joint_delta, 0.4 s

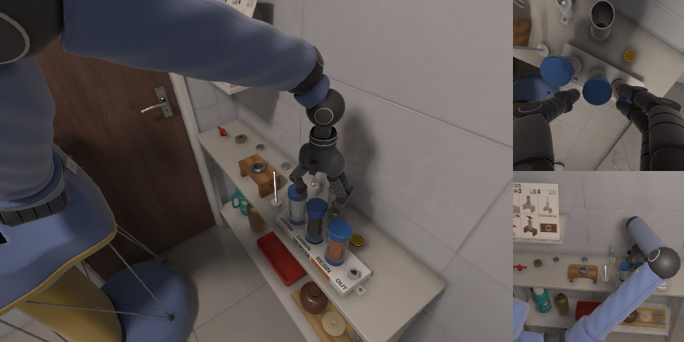R joints -15 137 -3 107 -54 34 -160, 621 -635 199, -1 -2 -100, 23 -97 2, 64, tips 0 -44 176, 15 42 178, -15 43 178. Torso joints 545. Base. Camera 226 -919 716, 45 62 -65, 76 -65 -9

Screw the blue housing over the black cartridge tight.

R496488493508520485463501t500500500i500501500m500501500 B500500500
